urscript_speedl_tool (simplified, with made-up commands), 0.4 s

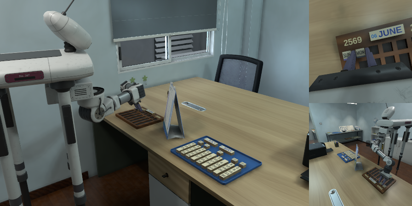R -135 771 2025, 38 88 27, 58 0 -81, 29. Base. Camera 1558, -1 34 94, 100 3 0

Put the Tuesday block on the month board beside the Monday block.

speedl(in_tool([0.001, 0.083, -0.089, 0.00, -0.03, 0.00]), a=5)
rq_move(174)
set_base([0.000, 0.000, 0.000])
